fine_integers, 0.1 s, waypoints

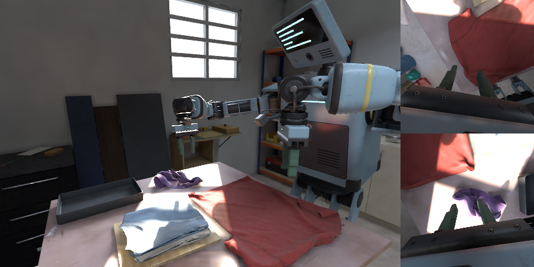R 539 -322 1049, 3 17 -98, 100 -8 1, 46. L 490 150 1112, 2 2 -100, -66 -75 -3, 47. Base. Camera 976 456 1330, -53 -82 -22, -83 55 -2
53920,-32173,104859,-22201,-20566,-2102,4628,48994,14991,111198,-29109,11017,-234,4662,0,0,0

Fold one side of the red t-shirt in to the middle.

55445,-28360,102212,-22217,-21079,-1570,4328,53402,14762,106353,-27085,14524,-814,4476,10,-45,2
